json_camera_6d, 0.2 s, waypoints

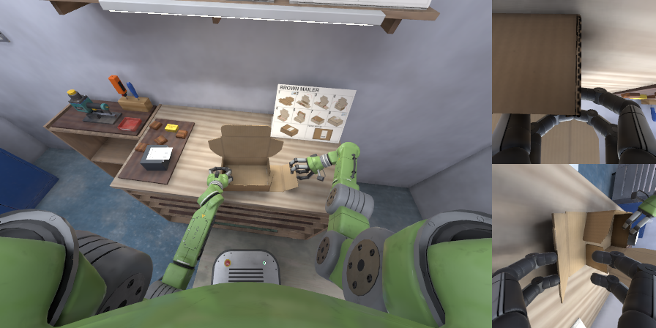R 237 43 833, -76 36 54, -65 -42 -63, 46, tips 18 -30 130, 18 32 130, -18 32 130, -18 -29 129. L -122 36 827, 2 -39 92, -100 -3 1, 5, tips 19 10 129, 18 -11 128, -18 -5 132, -18 5 133. Base. Head 0 57. Camera 775, 1 -55 -83
{"right": {"position": [0.237, 0.043, 0.833], "rotation": [-0.006, 0.832, -0.554, -0.650, -0.424, -0.631], "gripper": 0.046, "thumb": [0.018, -0.030, 0.130], "index": [0.018, 0.032, 0.130], "middle": [-0.018, 0.032, 0.130], "ring": [-0.018, -0.029, 0.129]}, "left": {"position": [-0.122, 0.036, 0.827], "rotation": [-0.023, 0.922, 0.386, -1.000, -0.028, 0.009], "gripper": 0.005, "thumb": [0.019, 0.010, 0.129], "index": [0.018, -0.011, 0.128], "middle": [-0.018, -0.005, 0.132], "ring": [-0.018, 0.005, 0.133]}, "base": [0.000, 0.000, 0.000], "head": [0.002, 0.995]}

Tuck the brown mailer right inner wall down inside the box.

{"right": {"position": [0.221, 0.035, 0.819], "rotation": [-0.005, 0.833, -0.553, -0.586, -0.451, -0.673], "gripper": 0.044, "thumb": [0.018, -0.029, 0.130], "index": [0.018, 0.031, 0.131], "middle": [-0.018, 0.032, 0.130], "ring": [-0.018, -0.029, 0.130]}, "left": {"position": [-0.120, 0.036, 0.829], "rotation": [-0.017, 0.923, 0.385, -1.000, -0.023, 0.012], "gripper": 0.000, "thumb": [0.019, 0.002, 0.125], "index": [0.018, -0.005, 0.125], "middle": [-0.018, 0.012, 0.121], "ring": [-0.018, -0.013, 0.122]}, "base": [0.000, 0.000, 0.000], "head": [0.001, 0.993]}
